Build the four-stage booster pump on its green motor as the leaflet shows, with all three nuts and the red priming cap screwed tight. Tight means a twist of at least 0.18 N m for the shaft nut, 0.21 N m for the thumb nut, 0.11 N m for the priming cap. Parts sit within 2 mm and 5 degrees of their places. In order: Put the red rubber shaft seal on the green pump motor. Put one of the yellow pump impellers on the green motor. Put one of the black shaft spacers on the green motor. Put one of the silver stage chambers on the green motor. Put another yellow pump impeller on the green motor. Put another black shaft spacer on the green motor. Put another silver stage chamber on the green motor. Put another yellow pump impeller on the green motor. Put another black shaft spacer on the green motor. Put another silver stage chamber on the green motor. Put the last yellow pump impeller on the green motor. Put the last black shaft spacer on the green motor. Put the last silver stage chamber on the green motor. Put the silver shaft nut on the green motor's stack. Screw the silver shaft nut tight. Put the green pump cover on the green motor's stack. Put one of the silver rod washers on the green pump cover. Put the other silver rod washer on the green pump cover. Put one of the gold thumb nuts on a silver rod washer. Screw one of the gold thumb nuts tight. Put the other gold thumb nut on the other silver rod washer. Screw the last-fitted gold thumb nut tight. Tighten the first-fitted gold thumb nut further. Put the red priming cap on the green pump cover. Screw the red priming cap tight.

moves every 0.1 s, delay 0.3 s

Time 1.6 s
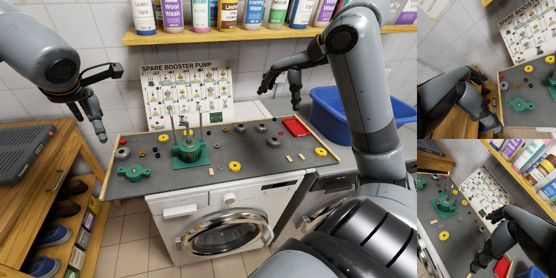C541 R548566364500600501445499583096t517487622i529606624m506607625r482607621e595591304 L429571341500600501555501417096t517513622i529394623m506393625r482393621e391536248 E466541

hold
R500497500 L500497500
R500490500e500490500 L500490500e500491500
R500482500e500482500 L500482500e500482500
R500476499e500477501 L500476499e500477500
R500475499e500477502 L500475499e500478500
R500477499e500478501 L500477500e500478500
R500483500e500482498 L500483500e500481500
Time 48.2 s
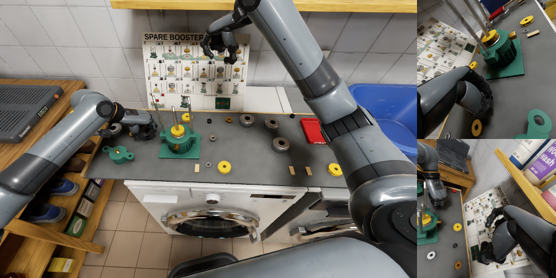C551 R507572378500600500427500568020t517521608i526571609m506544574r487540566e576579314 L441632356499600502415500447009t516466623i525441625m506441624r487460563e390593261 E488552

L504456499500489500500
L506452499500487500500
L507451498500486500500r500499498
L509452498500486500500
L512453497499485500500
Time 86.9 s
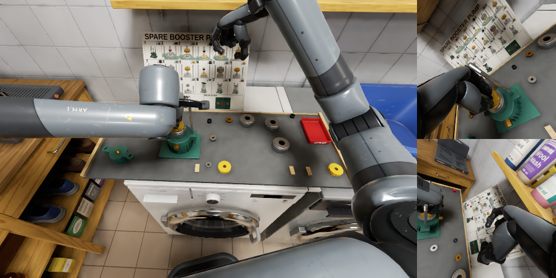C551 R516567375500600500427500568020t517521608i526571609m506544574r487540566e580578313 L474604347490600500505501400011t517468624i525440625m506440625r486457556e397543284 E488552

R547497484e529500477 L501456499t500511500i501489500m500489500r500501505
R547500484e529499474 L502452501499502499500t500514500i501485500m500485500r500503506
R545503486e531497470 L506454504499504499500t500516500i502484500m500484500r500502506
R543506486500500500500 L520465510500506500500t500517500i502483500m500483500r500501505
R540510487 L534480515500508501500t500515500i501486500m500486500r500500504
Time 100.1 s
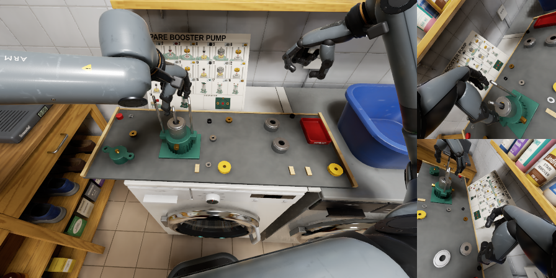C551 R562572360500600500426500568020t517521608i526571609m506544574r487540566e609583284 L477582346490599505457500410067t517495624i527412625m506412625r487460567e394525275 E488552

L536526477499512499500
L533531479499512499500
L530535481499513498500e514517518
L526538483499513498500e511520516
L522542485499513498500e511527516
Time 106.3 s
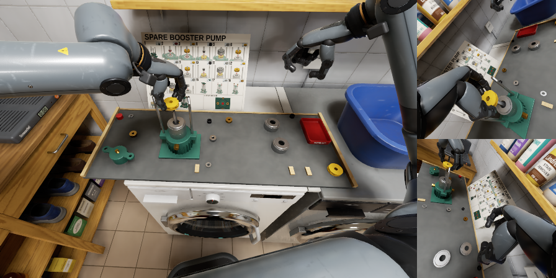C551 R562572360500600500426500568020t517521608i526571609m506544574r487540566e609583284 L473583347495600504440500420035t517482624i526430624m506431625r486458556e390524270 E488552

L500502500500501500500
L500503500e501498500
L500506500
L500509500
L500512499
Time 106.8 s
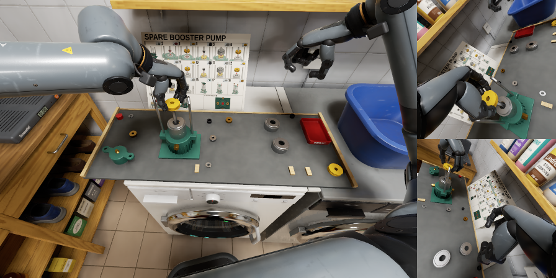C551 R562572360500600500426500568020t517521608i526571609m506544574r487540566e609583284 L474585348496600503437500422035t517482624i526430624m506431625r486458556e390525271 E488552

L500513499
L500515499
L500519500501500500500
L500521500
L500518500
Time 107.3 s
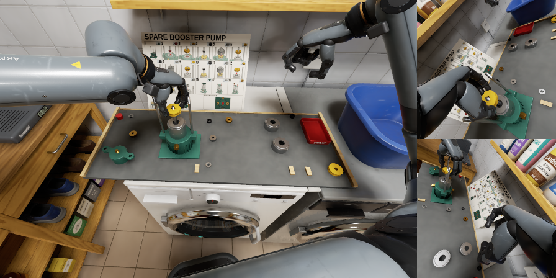C551 R562572360500600500426500568020t517521608i526571609m506544574r487540566e609583284 L474591348496600503437500422035t517482624i526430624m506431625r486458556e390527272 E488552

L500512500
L500508500
L500505500e501499501
hold
hold
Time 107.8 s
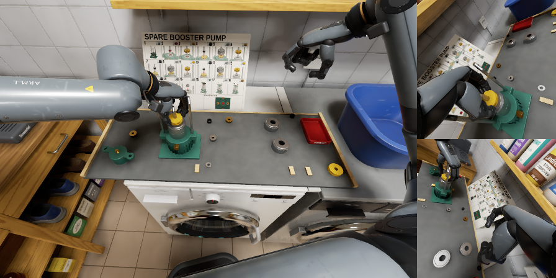C551 R562572360500600500426500568020t517521608i526571609m506544574r487540566e609583284 L474600348496600504437500422035t517482624i526430624m506431625r486458556e390531274 E488552

L500500500
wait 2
Rt500498504i500504506m500500505
Rt500490512i501514514m500505523
Rt499477515i502527515m500529543
Rt500472510i503529508m500552543
Rt500477503m500553526
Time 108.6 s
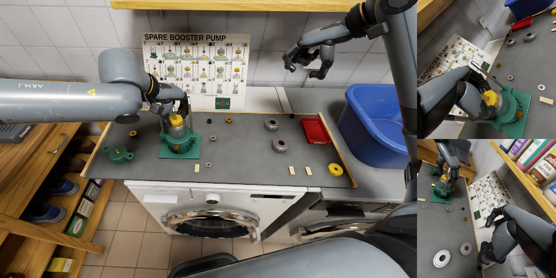C551 R562572360500600500426500568021t517521609i526572610m506543575r487540566e609583284 L474601348496600504437500422035t517482624i526430624m506431625r486458556e390531274 E488552

Rt501487499m500538507
Rm500518500
Ri500501500 Lm500509498r500499500
R498500500t500502501i499493501m500497500 Lt501487498i500506499m500507499
R490500503500498500500t500508502i499487502m500489500 Lt500496500i500502500m500502500r500501500
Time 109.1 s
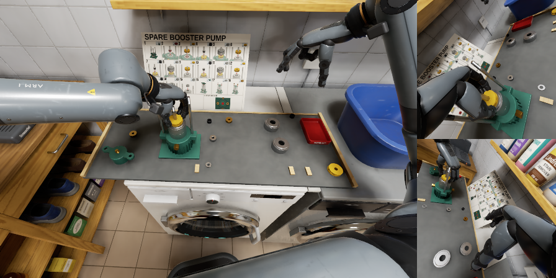C551 R562572360500600500426500568096t517489622i529605624m506599625r487540566e609583284 L474601348496600504437500422035t517482624i526430624m506431625r486458556e390531274 E488552

R480501506500495500500t500511502i499485501m500489500 L500498500t500501500i500499500m500500499r500501500
R470510509500493500500t500513501i499489500m500489500 L500489500t500501500i500499500m500499499
R463521511499490500500i499490500m500488500 L499477500t500501500i500498500m500498500
R460528511500488500500i499490500m500488500 L497466500499500500500t500502500i500497500m500497500
R460531511501487500500t499504499i499489500m500488500 L494460500499499499500t500505500i501493500m500493500r500500502
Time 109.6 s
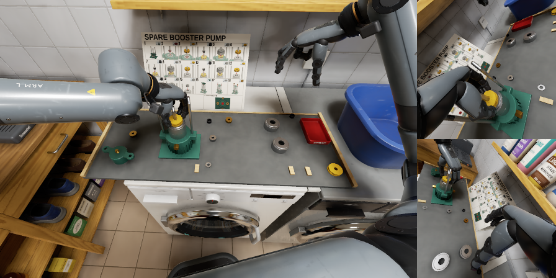C551 R558572361500600500424500565085t517493624i528594625m506597625r487540566e608582287 L474600348496600504437500422037t517484624i526430625m506430625r487458556e390531274 E488552

R460533510501485500500t499509500i499490500m500488500 L482462501499496499500i501492500m500491500r500501505
R461533511501484501500t500510500m500488500 L468467503499494499500t500502500r500502506
R461534511501484501500t500509500i499494500m500494500 L459472504499492499500r500502506e489491475
R461535511501485500500t500509500i500495500m500495500 L456477504499491499500t500499500r500501505e489493475
R462535510502485500500t500510500m500498500 L455480504499491499500i500499500r500500504
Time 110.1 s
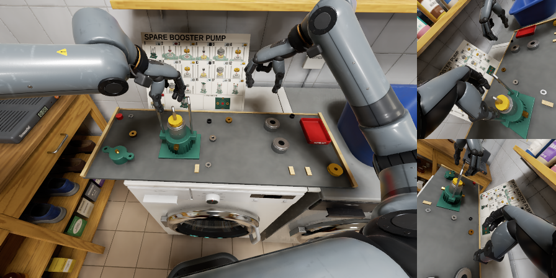C551 R537587367501600499411501546056t517506624i526577625m506579625r487540566e599586295 L470583348497600503439500421049t517488624i526423625m506423625r487458558e388525268 E488552

R463535510502485501500t500501499i500497499m500497499 L455482504499491499500
R464537510501485501500t500505499i500496499m500496499r500501498 L455487504499492499500
R466537510501486500500t500501500i500500499m500500499r500501500 L457493504499493499500
R469536509501489500500t500506500i500499500m500499500 L465502503499494500500
R473533508501491501500t500507499i500499500m500499500r500500498 L476510502499496500500
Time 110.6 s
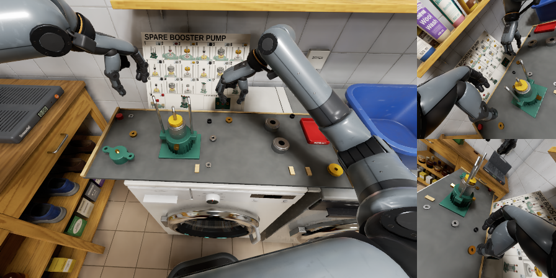C551 R517606373501600501402501519034t517520624i526570625m506570625r487540566e586591303 L447570350499600501452501412052t517488624i527419625m506419625r487460566e382522255 E488552

R481527505501493501500t500502500i500502501m500501501r500499501 L488509501
R488521503501496500500t500499500 L497503500
R495512501501498500500r500500502
R499503500m500501500
hold
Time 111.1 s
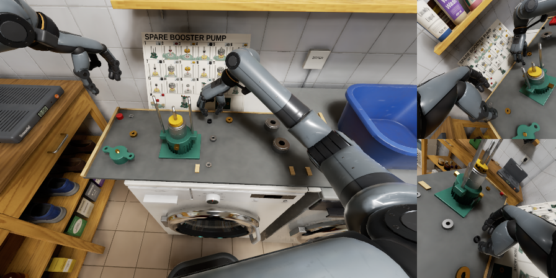C551 R502624378500600501400500498026t517525623i525568624m506568624r487540565e573593308 L431572351501600500460500408052t517488624i527419625m506419625r487460566e379525249 E488552

hold
R501506500
R501512500
R500514499
R500511499
